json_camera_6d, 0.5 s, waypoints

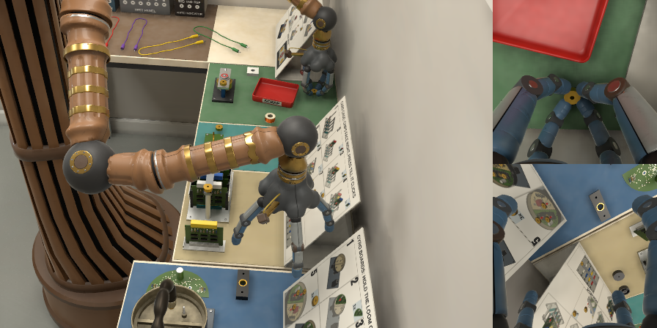R 85 156 1265, -5 74 67, -21 -66 72, 195, tips 0 -110 179, 109 0 179, 0 109 179, -109 0 179. L 250 -275 2038, -4 74 67, -69 -50 51, 19, tips 0 17 178, 22 1 179, -1 -22 179, -17 0 179. Base. Camera 1973, 5 -74 -67
{"right": {"position": [0.085, 0.156, 1.265], "rotation": [-0.977, 0.108, -0.186, -0.210, -0.663, 0.718], "gripper": 0.195, "thumb": [0.000, -0.110, 0.179], "index": [0.109, 0.000, 0.179], "middle": [0.000, 0.109, 0.179], "ring": [-0.109, 0.000, 0.179]}, "left": {"position": [0.250, -0.275, 2.038], "rotation": [-0.718, 0.445, -0.534, -0.694, -0.505, 0.513], "gripper": 0.019, "thumb": [0.000, 0.017, 0.178], "index": [0.022, 0.001, 0.179], "middle": [-0.001, -0.022, 0.179], "ring": [-0.017, 0.000, 0.179]}, "base": [0.000, 0.000, 0.000]}

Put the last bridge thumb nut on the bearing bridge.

{"right": {"position": [0.085, 0.156, 1.265], "rotation": [-0.977, 0.108, -0.185, -0.210, -0.663, 0.719], "gripper": 0.195, "thumb": [0.000, -0.110, 0.179], "index": [0.109, 0.000, 0.179], "middle": [0.000, 0.109, 0.179], "ring": [-0.109, 0.000, 0.179]}, "left": {"position": [0.253, -0.310, 2.007], "rotation": [-0.718, 0.445, -0.534, -0.694, -0.505, 0.513], "gripper": 0.003, "thumb": [0.000, 0.012, 0.175], "index": [0.012, 0.000, 0.174], "middle": [0.001, -0.013, 0.174], "ring": [-0.010, -0.002, 0.175]}, "base": [0.000, 0.000, 0.000]}
